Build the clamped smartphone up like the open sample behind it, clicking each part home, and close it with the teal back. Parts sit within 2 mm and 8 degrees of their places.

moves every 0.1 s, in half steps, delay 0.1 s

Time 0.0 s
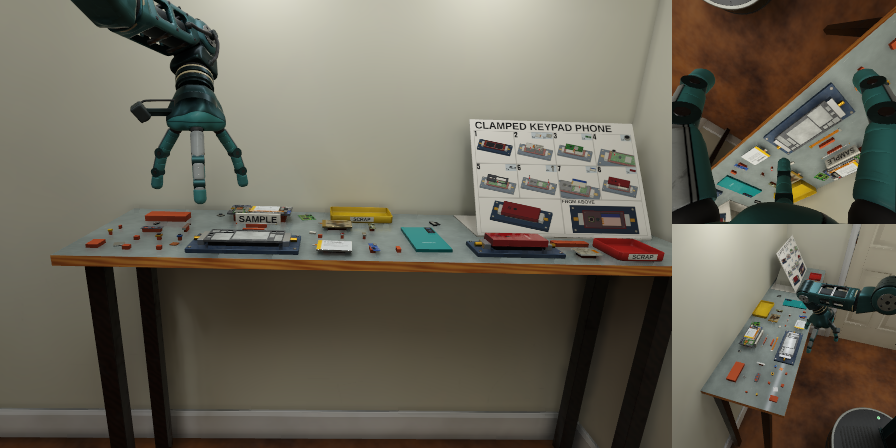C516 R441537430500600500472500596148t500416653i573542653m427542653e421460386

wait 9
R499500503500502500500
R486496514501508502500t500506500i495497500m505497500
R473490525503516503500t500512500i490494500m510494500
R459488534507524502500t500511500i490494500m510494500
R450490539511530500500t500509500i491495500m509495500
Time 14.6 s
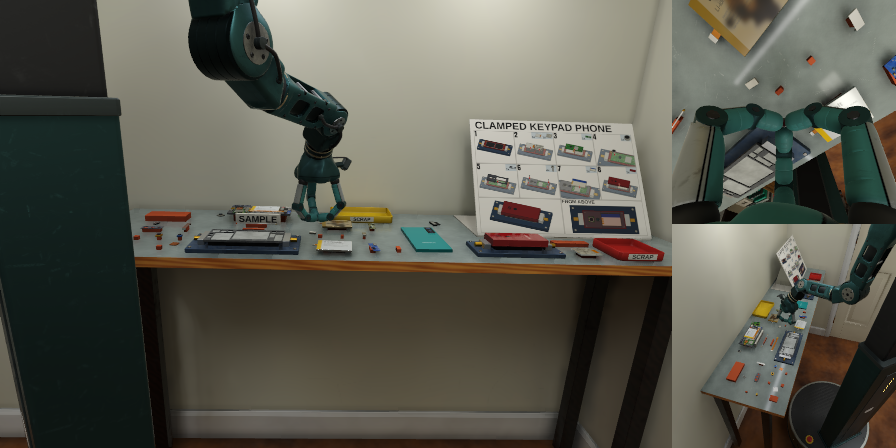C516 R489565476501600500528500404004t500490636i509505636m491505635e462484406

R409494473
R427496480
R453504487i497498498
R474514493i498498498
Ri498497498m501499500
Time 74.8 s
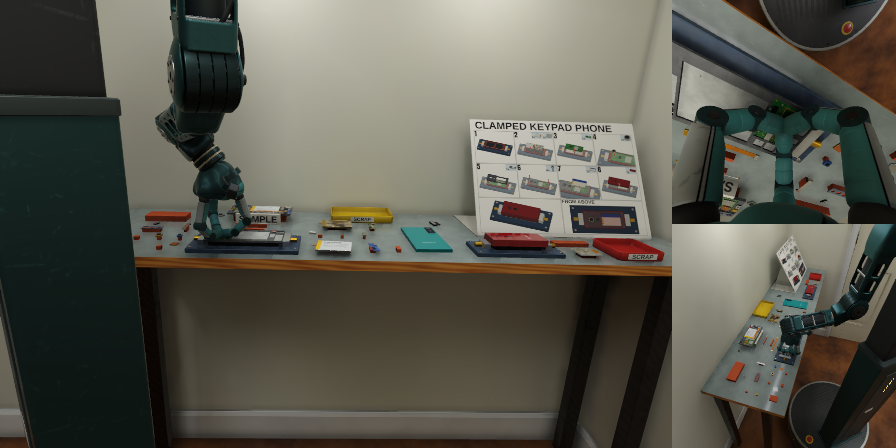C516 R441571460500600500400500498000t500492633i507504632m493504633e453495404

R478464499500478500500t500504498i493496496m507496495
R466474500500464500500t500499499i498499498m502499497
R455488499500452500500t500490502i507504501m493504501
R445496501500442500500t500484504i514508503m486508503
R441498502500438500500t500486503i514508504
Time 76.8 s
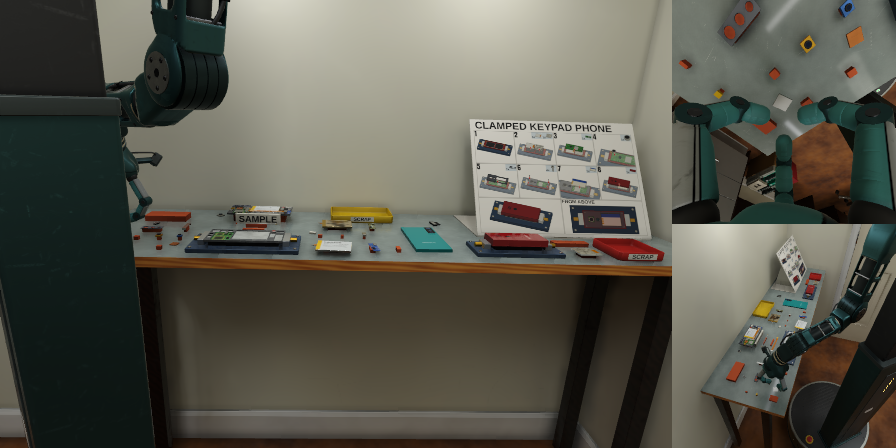C516 R389564461500600500535500406032t500476637i521512637m479512636e447494405

hold
R500502500
hold
R500502500
R499512498
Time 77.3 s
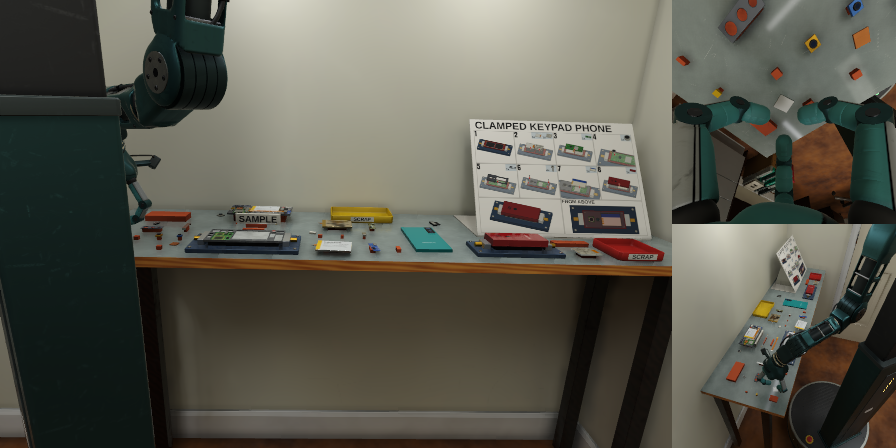C516 R388565461500600500536500407032t500476637i521512637m479512636e446494405

R499526496498500501500
R498534494
R499532496
R499526496
R499522498501498502500
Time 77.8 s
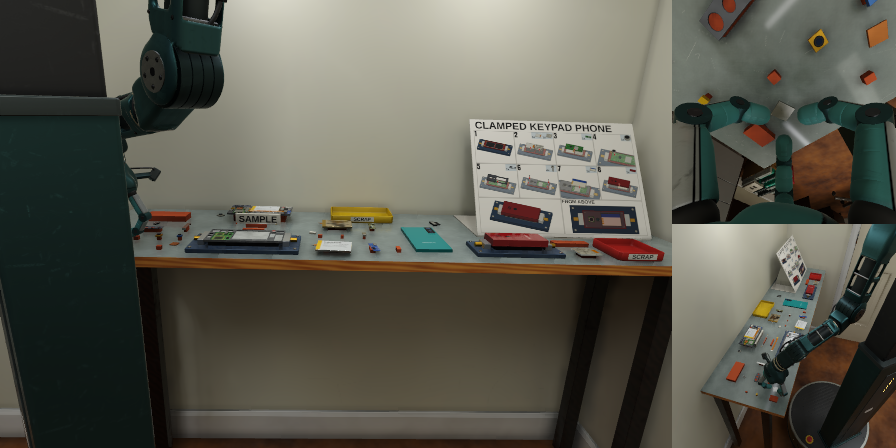C516 R388572460500600499536499407032t500476637i521512637m479512636e445494406

R500520500
R500518500500500500500
R500510500
hold
hold
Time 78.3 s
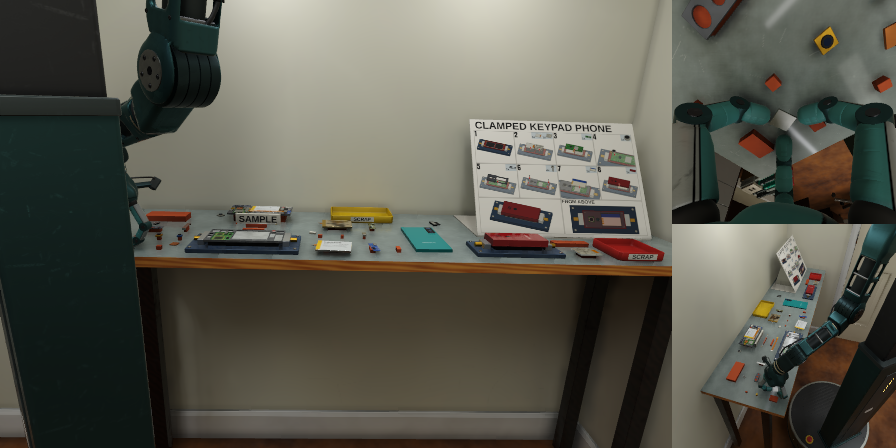C516 R388576460500600500537500407032t500476637i521512637m479512636e443493407

Rt500506500i496497500m504498500
hold
Ri495497500m504498500
Rt500504500i495497500m504497500
Rt500503500i495497500m504498500
Rt500499500i498499500m504497500
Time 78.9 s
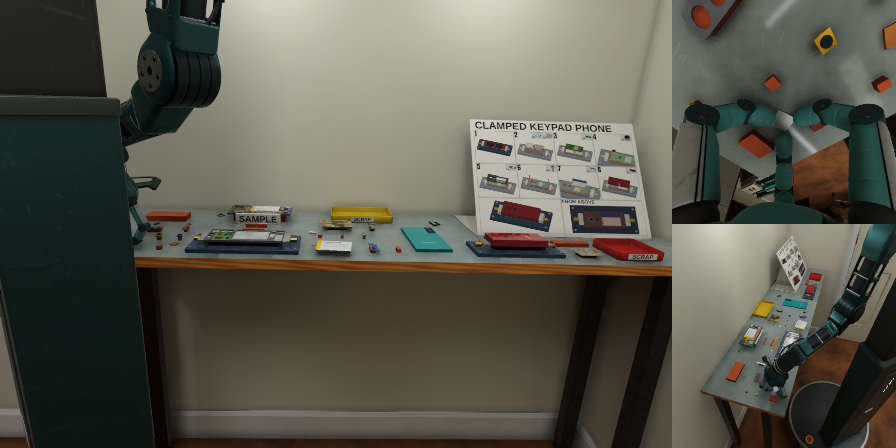C516 R388576459500600500537500407021t500482637i516509637m483510636e444493407

Rt500500498i497498497m503498498
Rt500502497i495497495m505497496
Rt500502498i495497496m504498496
Rt500501499i496498497m503498497
Ri496498498m503498498
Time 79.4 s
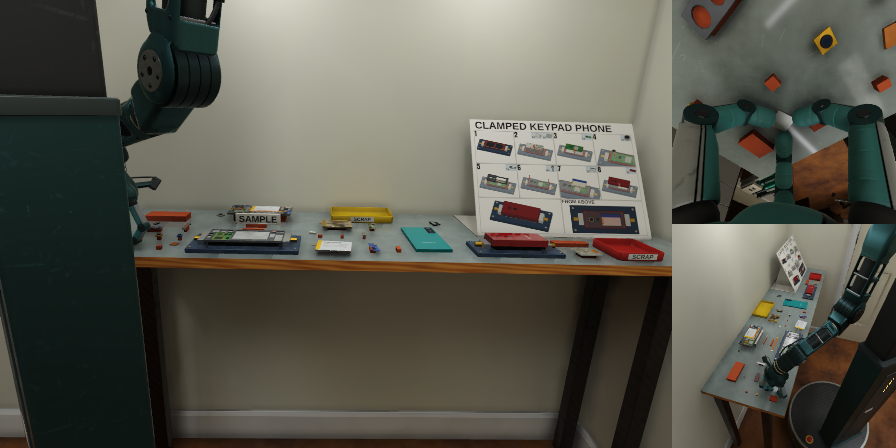C516 R388576459500600499537500407021t500482636i516509637m484509637e444493407

hold
hold
R500486500
R500470500
R502460499
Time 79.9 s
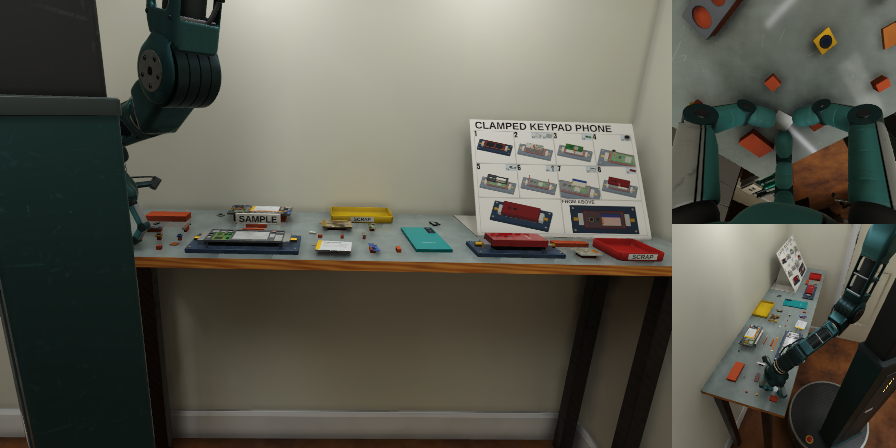C516 R388575459500600500537500407021t500482636i516509637m484509636e444493407

R504460499t500502499
R515468499500504500500
R528476500500506500500i495497497
R544484499500508500500m504498498
R561492497500512500500
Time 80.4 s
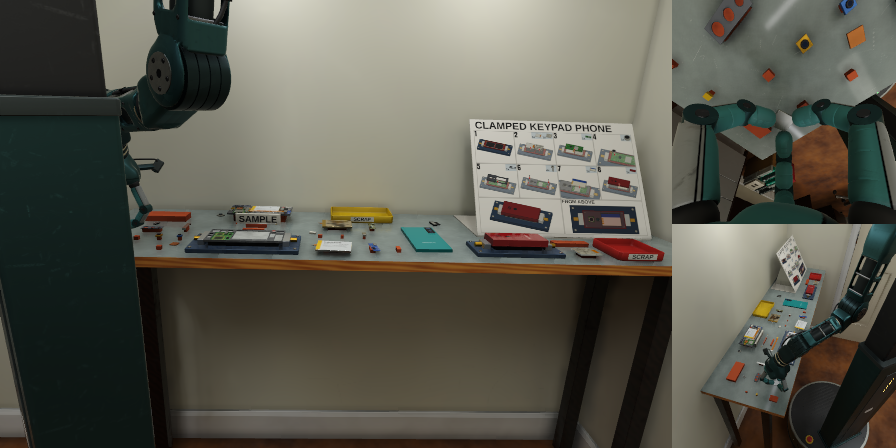C516 R391566459500600500534500406021t500482636i516509637m484510636e448494404

R580496496500516500500
R592496496500518500500
R600496495499520498500
R603494496499520498500
R603494496500520500500
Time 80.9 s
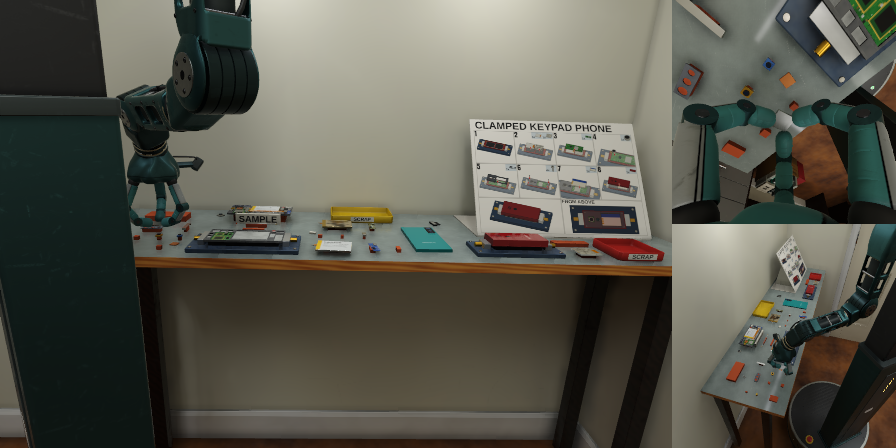C516 R412564458499600499520500402021t500482636i516509637m484509637e460495394

R599494496502520499500
R588496496501518497500
R570498498499514498500
R547506500499508498500
R523514500
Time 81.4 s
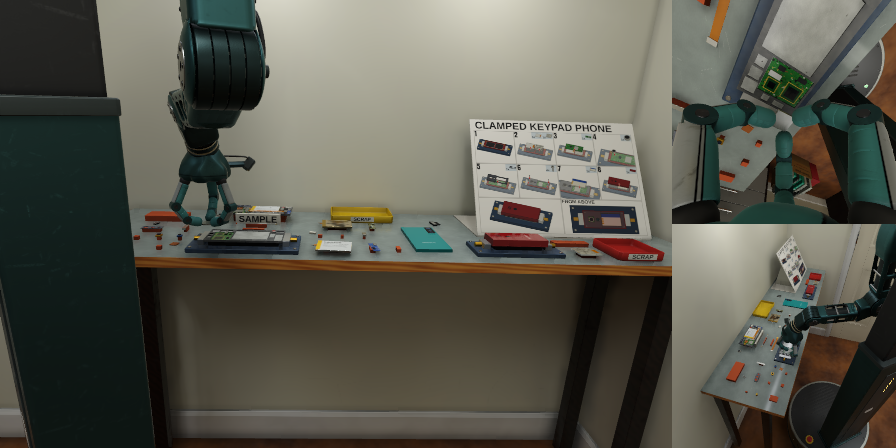C516 R437563457499600499504499400021t500482636i516509637m484509637e464493381

R510512498502502499500
hold
hold
hold
R499510503499500498500
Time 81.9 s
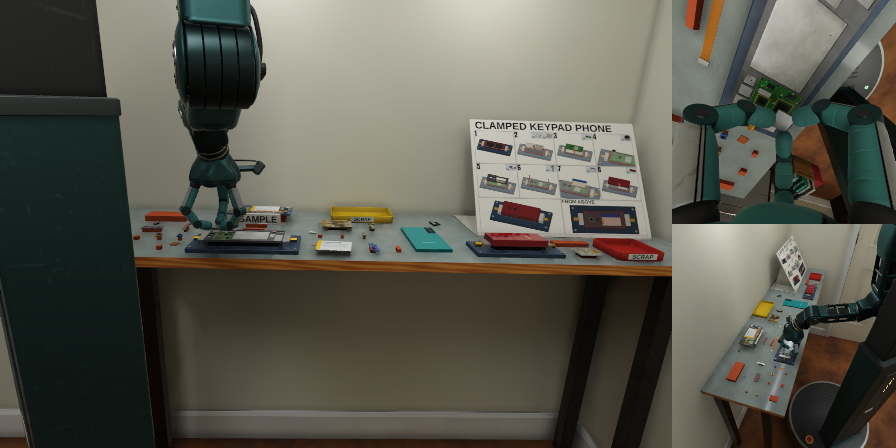C516 R440565457499600500502500400021t500482636i516509637m484509637e464493379

R497520503499498498500
R497520503499498498500
R498514501
R500512500
R502510499i496498497m503498498
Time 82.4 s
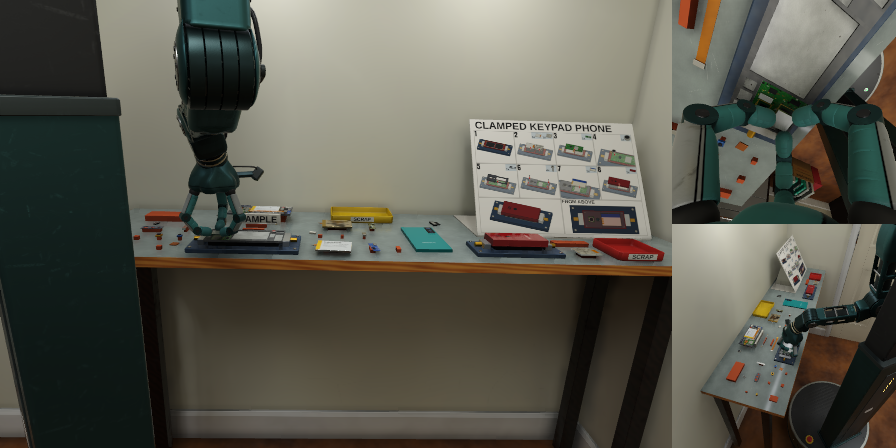C516 R439568458501600500503500400021t500482636i516509637m484509637e463493381

R500506500t500501499i499499499m501499499
Rt500499500i500500499m499500500
Rt500498500i501501500m498501500
Rt500497500i502501500m497502500
Rt500497500i502501500m497502500
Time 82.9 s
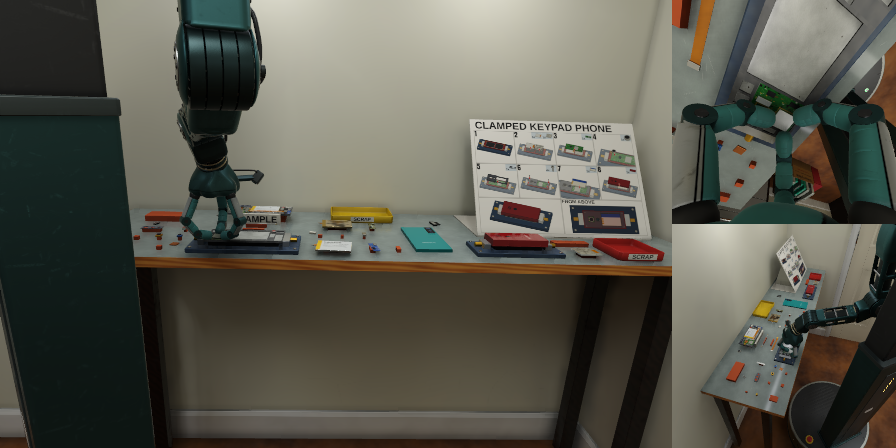C516 R439570457501600500503500400022t500481636i517510637m483510636e463493381

Ri502501500
hold
hold
Rt500499501
Ri501500499
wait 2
R500492500
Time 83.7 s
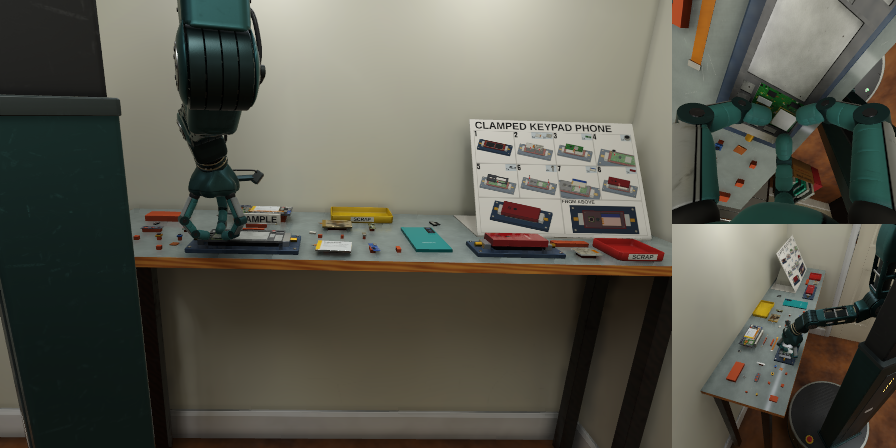C516 R439570458501600500503500400029t500477636i520511636m480511636e463493381

R500484500t500503500i498499500m502499500
R500488500t500505500i496498500m504498500
Rt500505500
Rt500504500i496498500m504498500
Rt500504500i496498500m504498500
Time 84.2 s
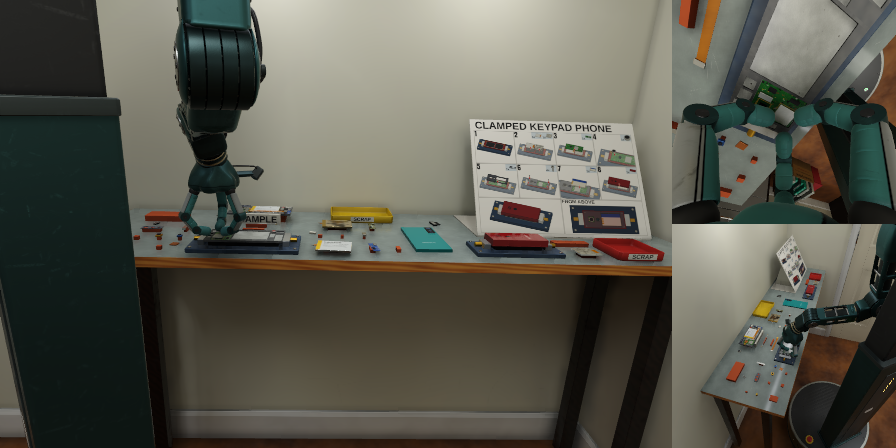C516 R439568458501600500503500400022t500481636i517510636m483510636e463493381

Ri496498500m504498500
Rt500504500i496498500m504497500
Rt500504500i496498500m504497500
Rt500504500i496498500m504497500
Rt500504500i496498500m504497500
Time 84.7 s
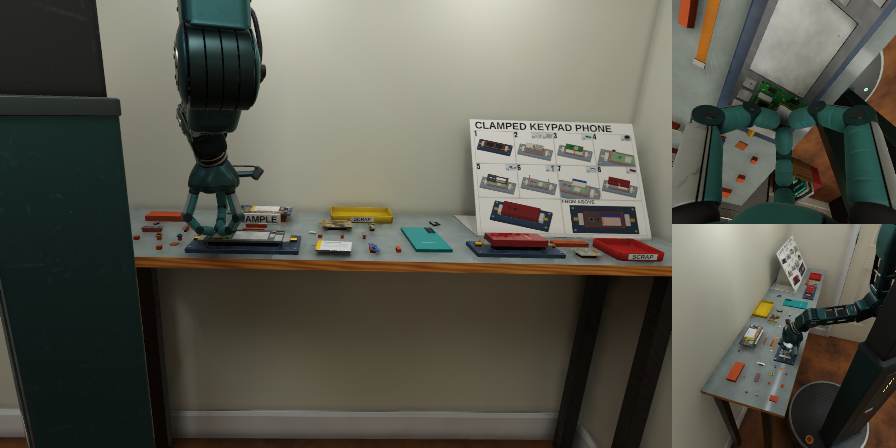C516 R439568458501600500503500400010t500487637i512507636m489507637e463493381

Rt500505500i496497500m505497500
Rt500505500i496497500m505497500
Rt500505500i496497500
R501500502t500502498i497498498m503498497
Rt500504497i496498497m505497496
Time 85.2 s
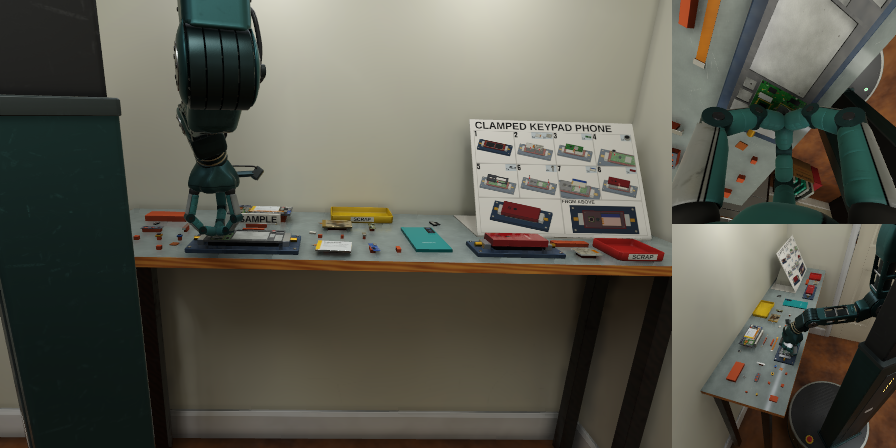C516 R439568458501600500503500400000t500492638i507504638m493504638e463493381

Ri496497497
R500502500
R501502502
Ri496498497
hold
R500502500
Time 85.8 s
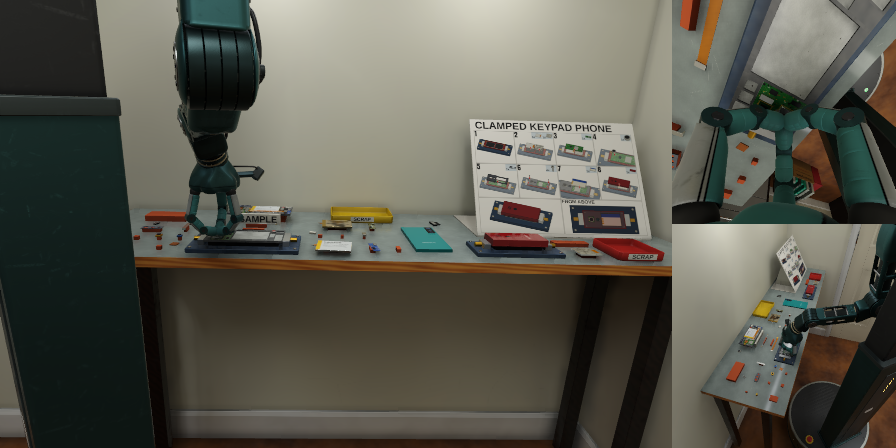C516 R440568458501600500503500400000t500492637i507504637m493504638e463493381

R502508499
R502514499
R500514500
R499518498t500513491i485492487m516491486
R501522497t500520483i476486474m525485473
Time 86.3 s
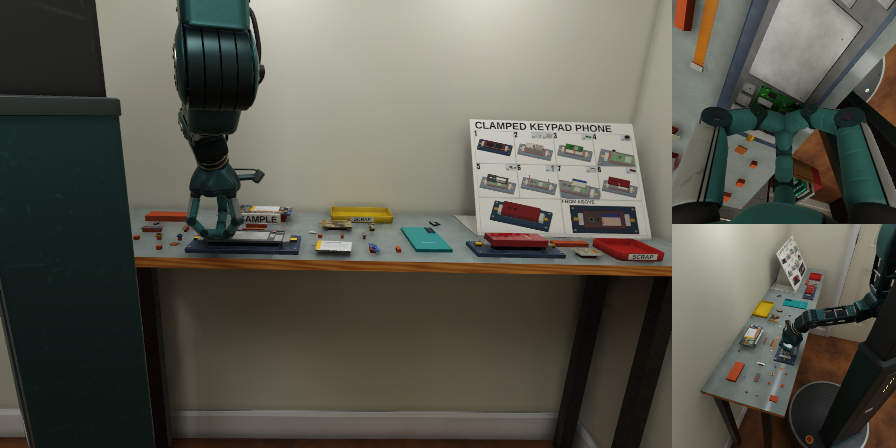C516 R440569458500600500503500400000t500493636i506504636m493504637e463493382

R501526497t500524477i472484465m529483464
R503526497t500523479i472484467m529483466
hold
hold
R503510497
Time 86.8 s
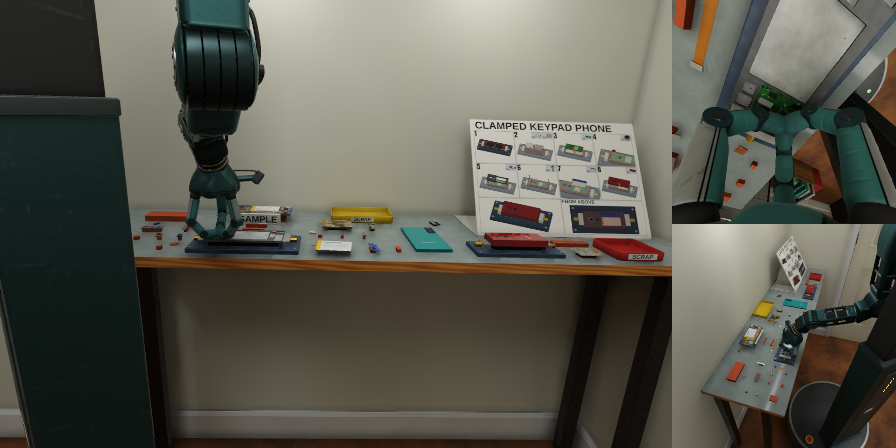C516 R440570458500600501503501400000t500494635i506504635m494503635e463493382

R499494498497502499500
R487480500497512499500
R472470504499526498500
R454474508500540500500t500515485i479488477m522488476
R441484513500550500500t500500495i495497492m505497492
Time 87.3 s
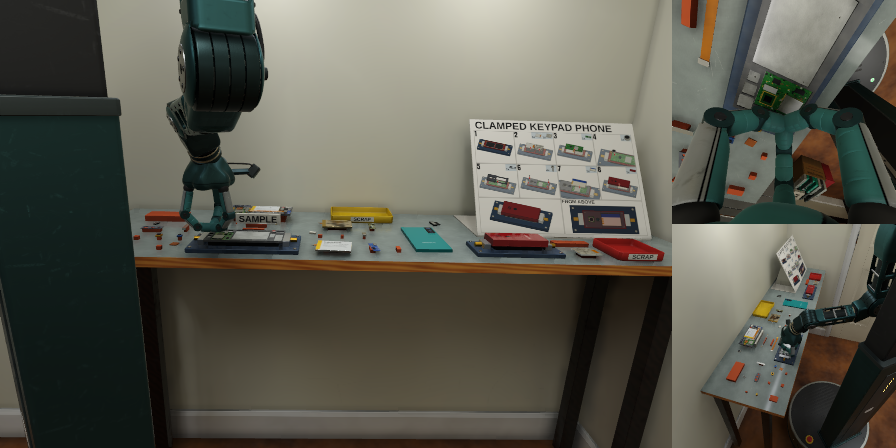C516 R436566458501600499490499401000t500495636i506503636m494503636e464494383

R433490516500556500500t500488501i509505500m491505500
R432490516500556500500t500487501i510506501m490506501
R439490514500550500500t500490502
R450494510500542500500
R468504505500528500500
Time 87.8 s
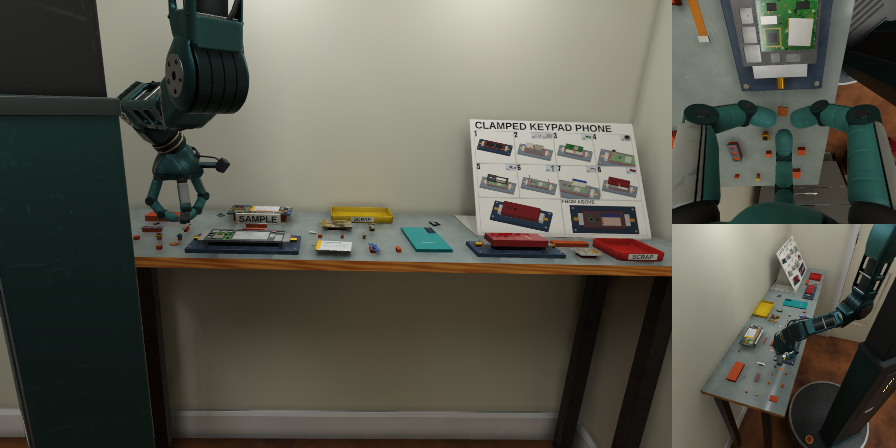C516 R419563462501600500445500416019t500482636i515509636m485508636e455495399

R484512502498516501500
R494512500
hold
hold
hold
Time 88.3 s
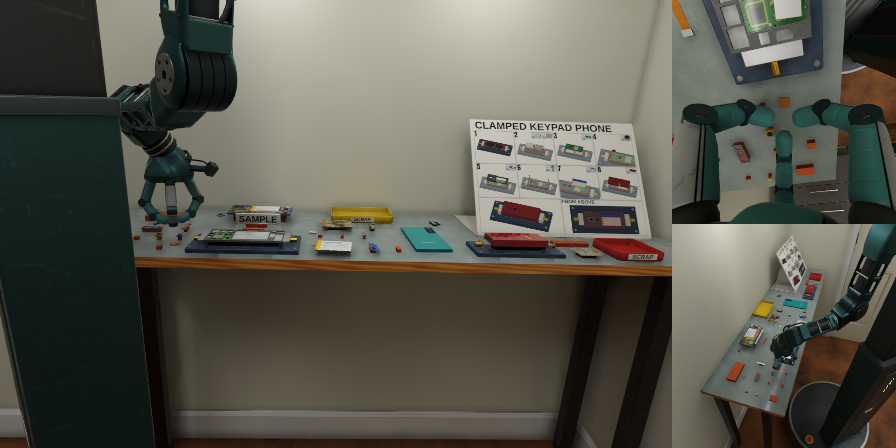C516 R416565463501600499436500423021t500481636i516509636m484509637e450494404

R502514499
R502528499503500501500
R500532500
R499530498
R500526500
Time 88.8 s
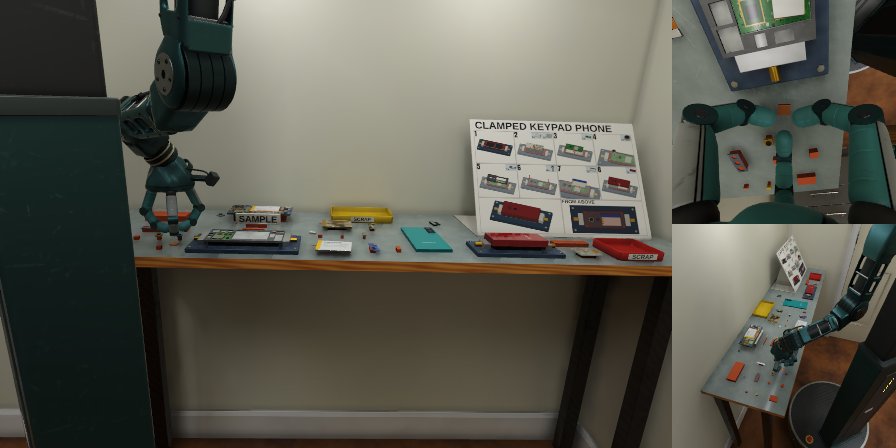C516 R416570462500600500437500423021t500481636i516509636m484509637e450494404

R500522500
R500520500
R500516500
R502510499
hold
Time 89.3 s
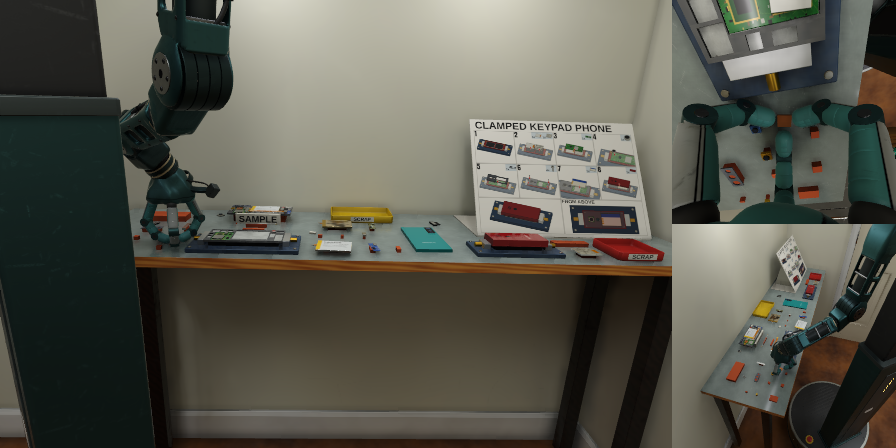C516 R416575462500600500437500423021t500481636i516509636m484509637e448494406

hold
Rt500503500i498499500m503498500
Rt500506500i496498500m505497500
hold
Rt500505500i496497500m505497500
Rt500500499i499499499m502499499
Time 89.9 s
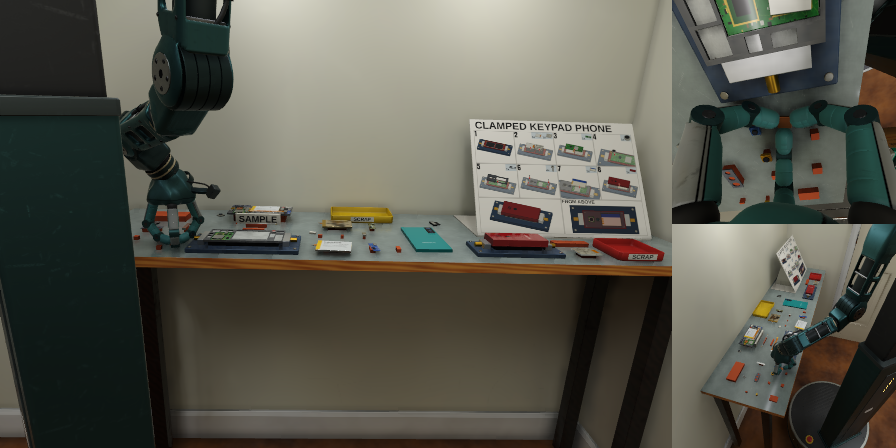C516 R416576462500600500437500423013t500486637i514508637m488507637e448494406

Rt500502498i496498497m504498497
Rt500503497i494497495m505497495
hold
Ri495497496
Rm504498497
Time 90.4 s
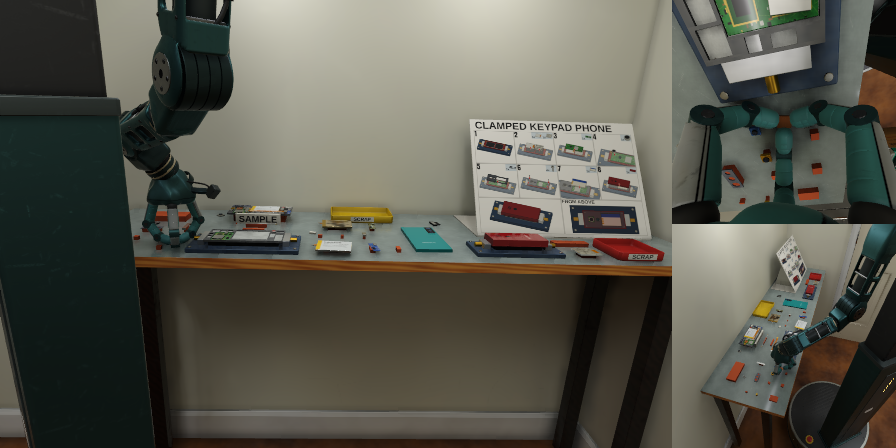C516 R416576462500600500437500423013t500485637i514508637m488507637e448494405

hold
R500498500
R500484500
R500468500
R502458499
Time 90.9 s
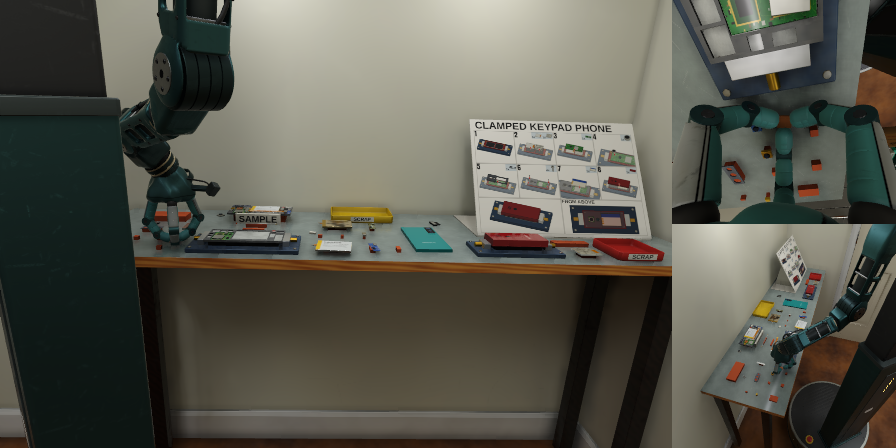C516 R416573462500600500437500423013t500485637i514508637m488507637e449494405

R506456500
R520466501500496500500
R535476502500492500500
R555484505500486500500
R570488506500484500500
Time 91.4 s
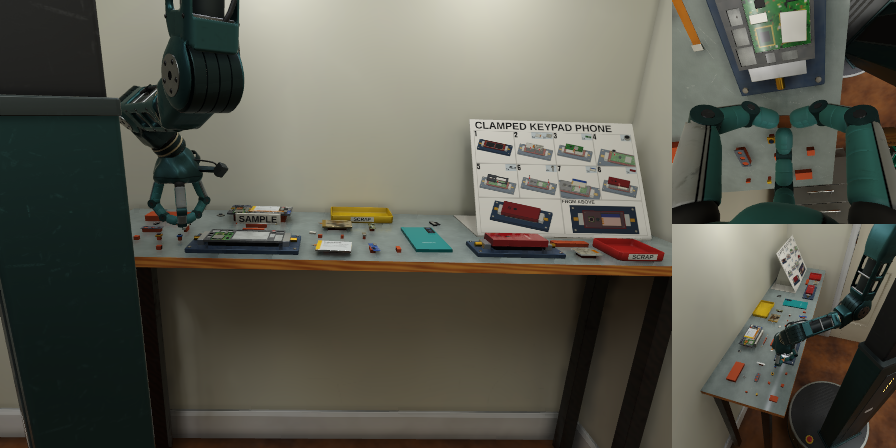C516 R421564463500600500440500420013t500485637i514508637m488507637e453495401

R579492505500482500500
R576492504502482499500
R555502504502488499500
R529512502499494498500
R511512500
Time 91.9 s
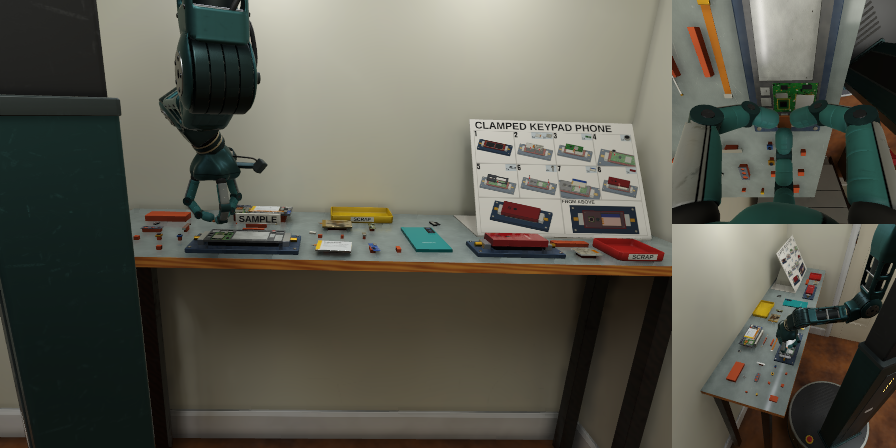C516 R439563464499600500451500413013t500485637i514508637m488507637e460495391

R503504501
R500500500502500499500
hold
hold
R498510501
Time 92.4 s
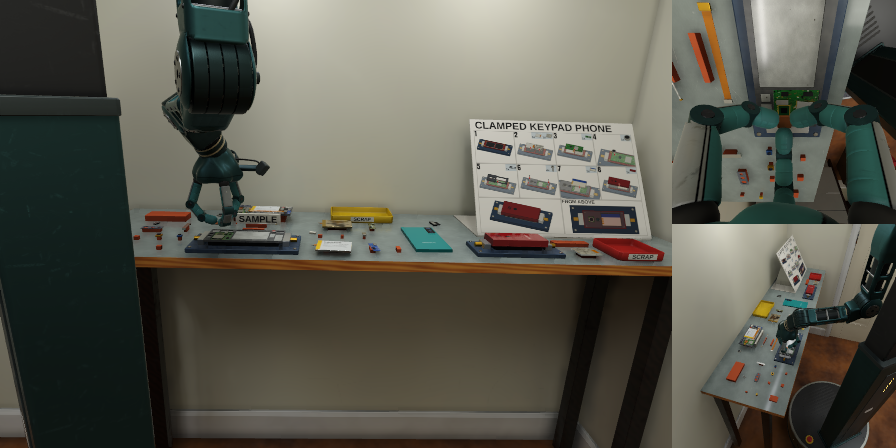C516 R439564464500600500452500412013t500485637i514508637m488507637e460495391

R498520501
R498520501
R498516501498500501500
R498512501
R501510502t500502498i496497497m503498498
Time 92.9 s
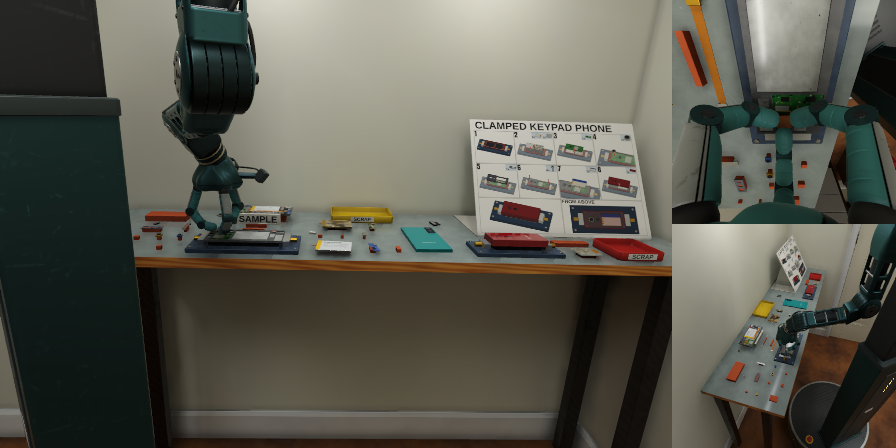C516 R439569464500600499452500412013t500485637i514508637m488507637e460495392

Rt500501499i499499499m501499499
R500502500t500499500i501500500m499500500
Rt500498501i501501500m499501500
Rt500497501i502501500m498501500
Rt500496501i503502500m497502500
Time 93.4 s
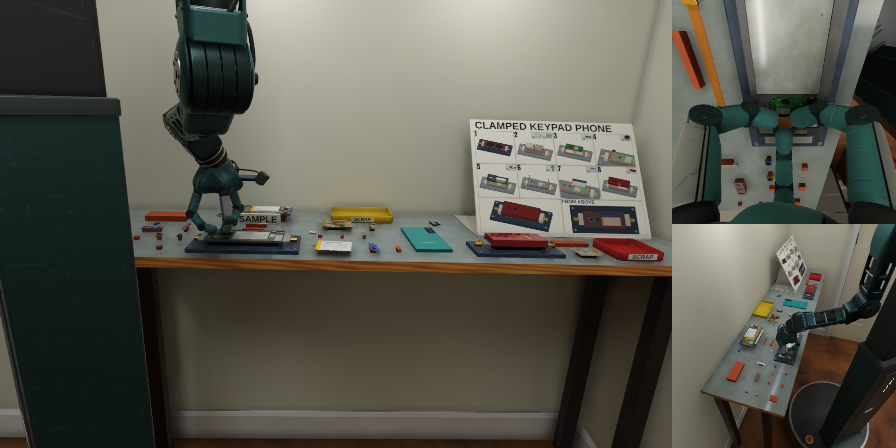C516 R439569464500600500452500412014t500485636i514508637m488507637e459495392

Rt500495501i504502500m497502500
Rt500495501
hold
hold
Rt500501500
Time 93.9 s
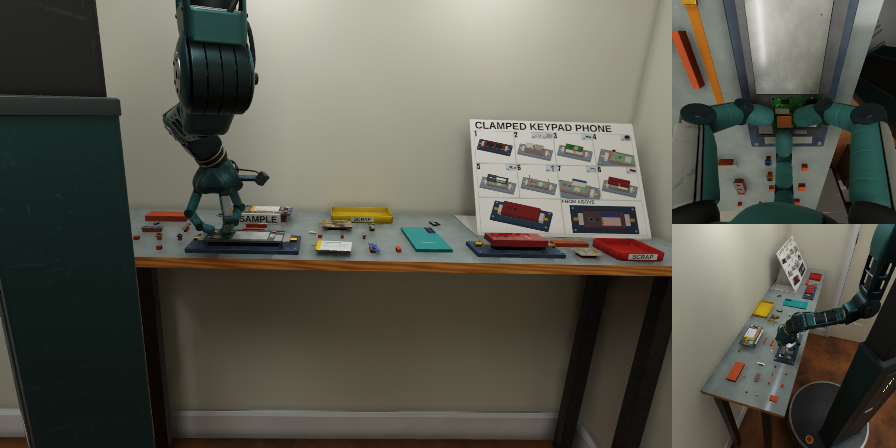C516 R439570464500600499452500412023t500479637i517510636m484509637e459495392

hold
Ri501500501
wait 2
R500492500
R500486500t500503500i498499501m503498500
R500490500t500505500i495497500m505497500
Rt500505500
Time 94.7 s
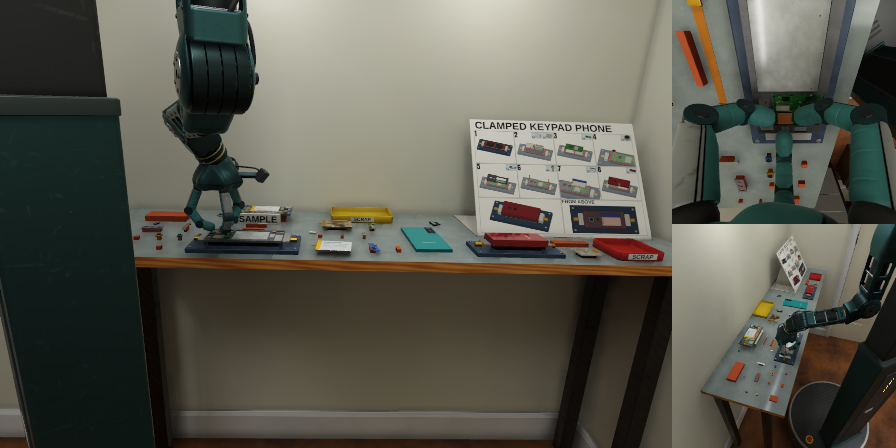C516 R439568464500600500452500412020t500482637i517510637m485508637e460495392

Rt500505499i495497499m505497499
Rt500504500i495497500m505497500
Rt500504500i495497500m505497500
Rt500504500i495497500m504497500
Rt500505500i495497500m504498500
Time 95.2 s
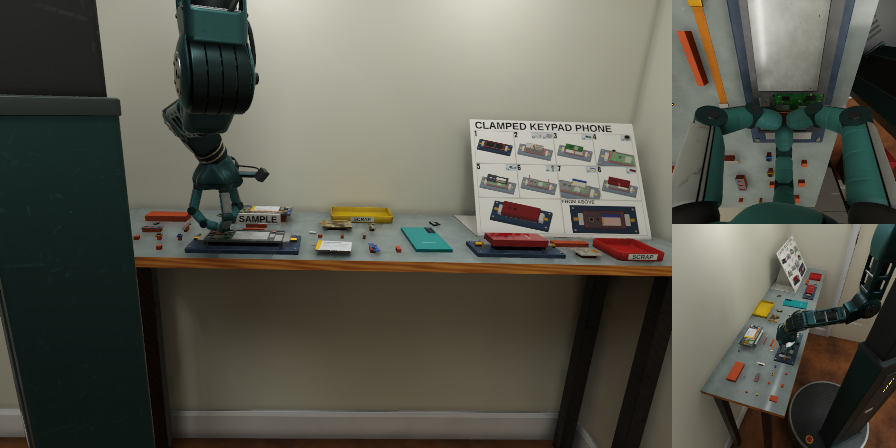C516 R439568464500600499452500412004t500489637i510506637m493504637e460495392

Rt500505500i495497500
Rt500505500
Rt500503497i495497496m505497496
R499502498t500504497m506497496
Ri494497496
hold
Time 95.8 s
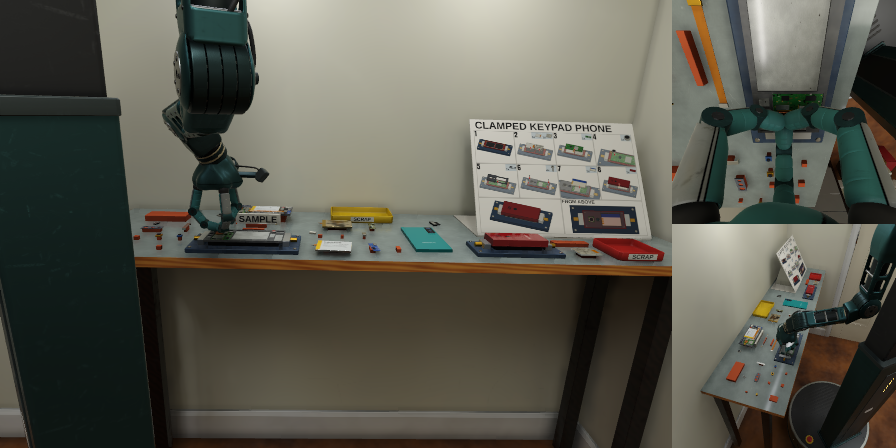C516 R439568464500600499452500412000t500492637i507504638m493504638e460495392

R498502501i494497496
R500508500
R500512500
R501514497
R501520497
R501524497t500502498
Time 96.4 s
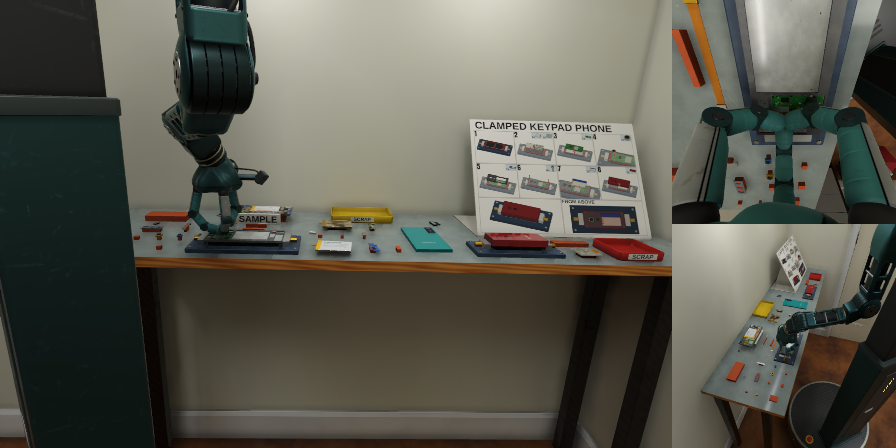C516 R439569464500600500452500412000t500493637i508504638m494504638e459495392

R501528496t500507496i489494493m511494493
Rt500515488i478487480m521488480
Rt500522480i470483467m529483467
R503526497t500522479i470483465m530483465
Rt500522480i471483466
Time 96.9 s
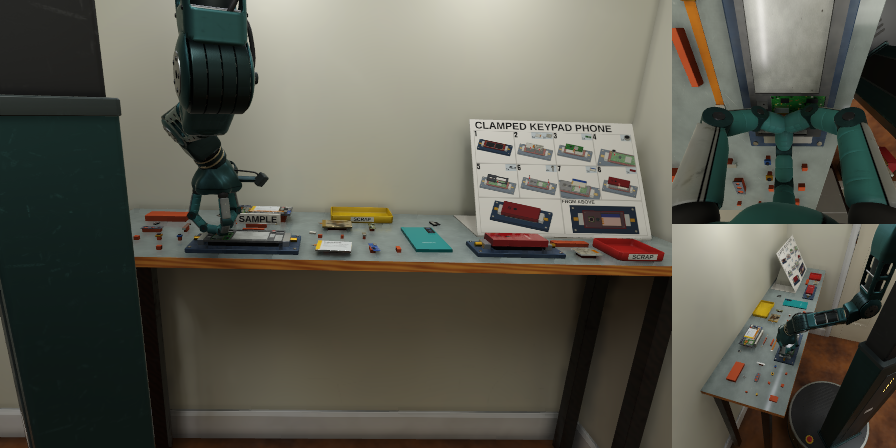C516 R438570464500600501452500412000t500494635i506504635m494503635e459495392

R503522497
R503506497
R503486501499500498500
R497468516503502497500t500522479
R488454536509504495500t500522478i471483464m529483463
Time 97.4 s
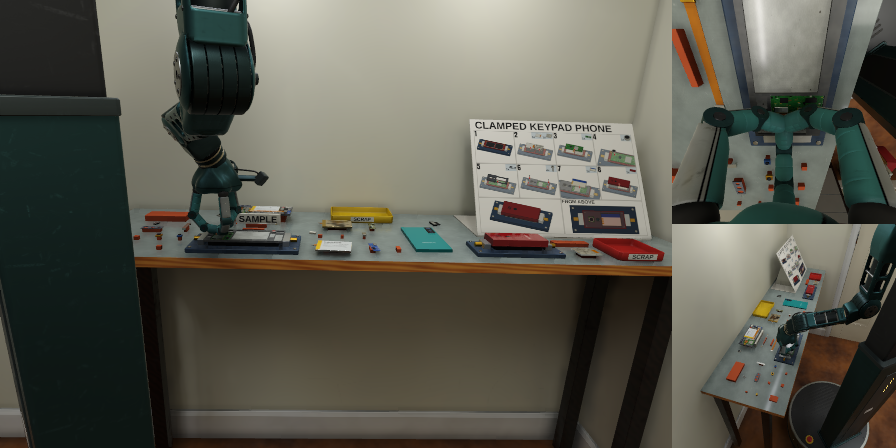C516 R439569464500600500452500412000t500494636i506503636m494503636e460495392

R481450558513506489500
R474448575516506486500
R471446589520508486500
R470448594520508486500
R470446594520508486500t500519482i474485470m527485469
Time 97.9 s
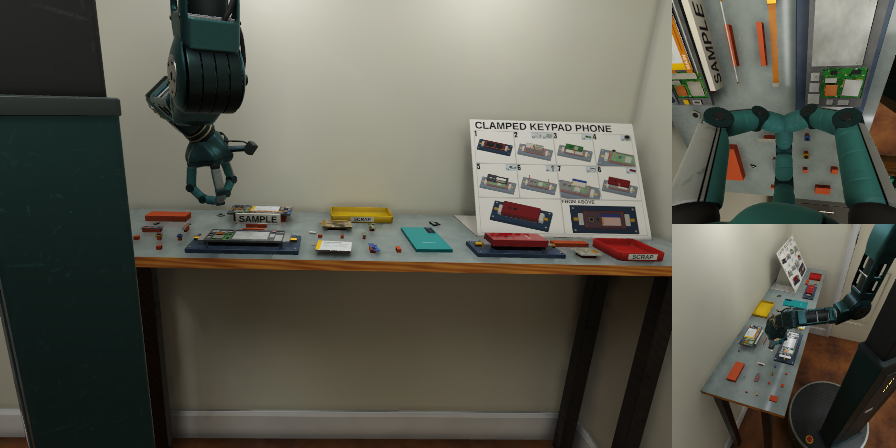C516 R434556481510599512448516416000t500494636i506503636m494503637e453495403

R472444591522508485500t500516485i477487476m523487475
R471444589522508485500t500512488i481489481m519489480
R471446589522508485500t500508491i486492486m515492486
R474452582521508488500t500504495i491495492m510494492
R477460570518506491500t500501498i496498496m504498496
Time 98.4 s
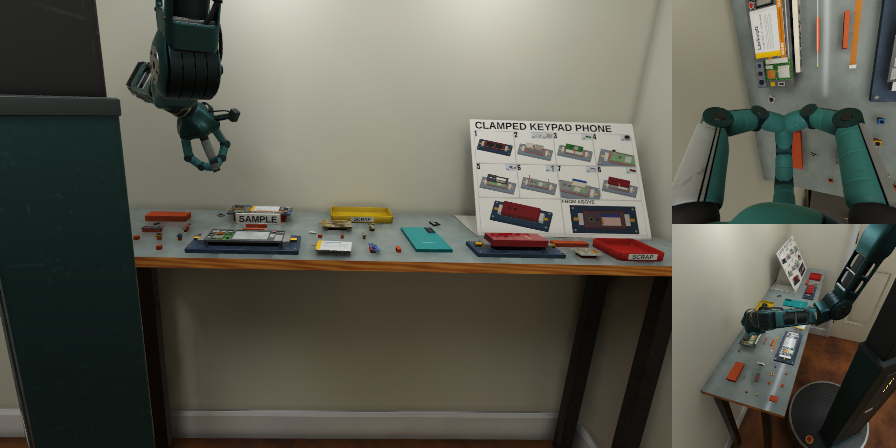C516 R427541506525592530446539426000t500494636i506503636m494503637e440490422

R483470553512504493500t500499499i499499498m501499498
R490478536509502495500
R495488517
hold
Rt500501500i498499499
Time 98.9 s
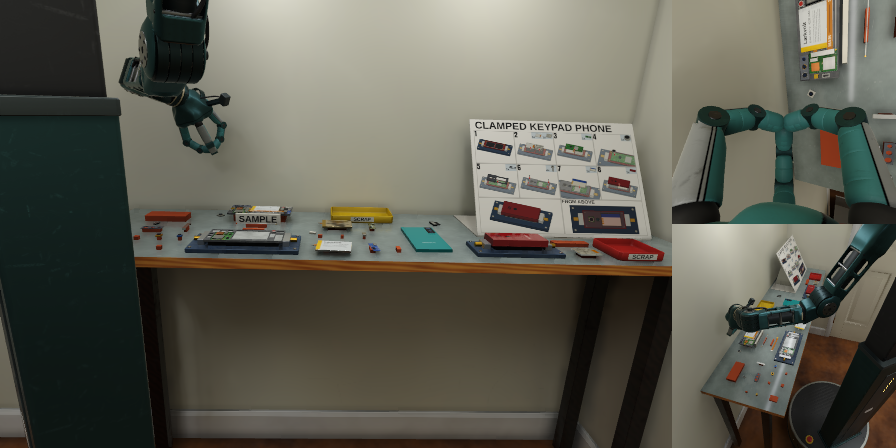C516 R423533519531587538446549432000t500491635i507504636m493504636e433484431

hold
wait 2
R502504499
R502514499e500514500
R500528500e500530500
R500540500e500542500
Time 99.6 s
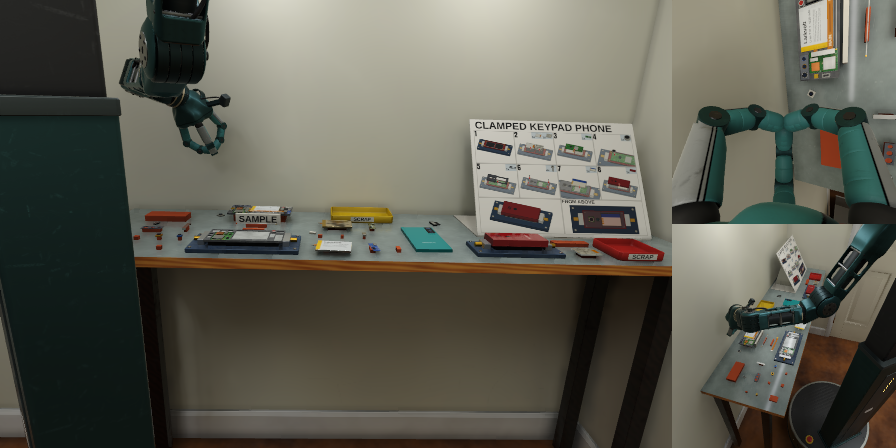C516 R423534519531587539446549432000t500491635i507504636m493504636e433485431

R500550500t500502500e498542501
R500550500e498540501
R500544500e498540501
R500540500e500542500
R500542500e500542500
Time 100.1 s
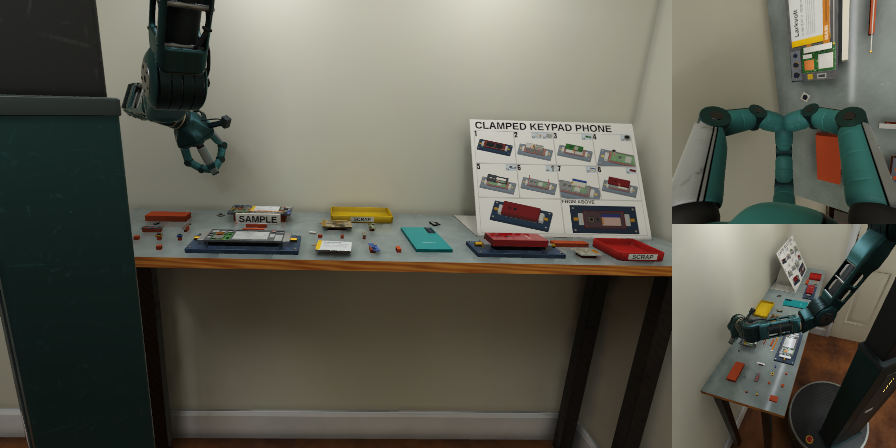C516 R423547519531587538446549432000t500492636i507504636m493504636e433496431

R500540500e500542500
R500540500e500542500
R500540500e500542500
R500542500e500542500
R500536500e500542500
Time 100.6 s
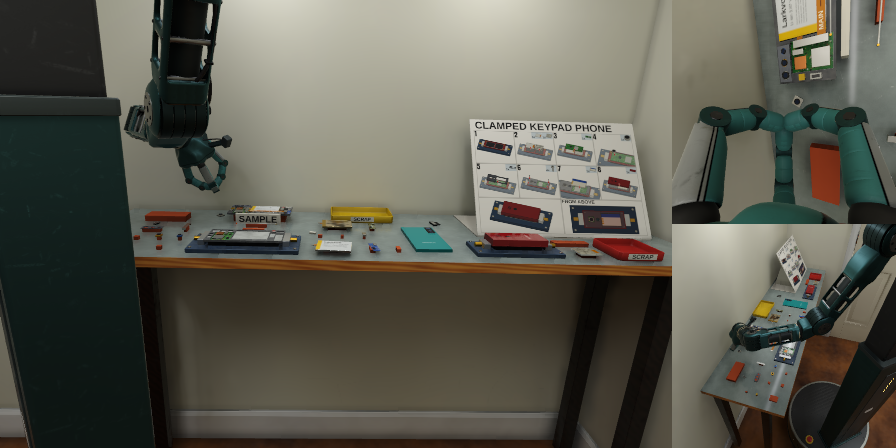C516 R423558519531587538446549432000t500492636i507504636m493504637e433507431

R500524500e501538497
hold
hold
Ri497498498
hold
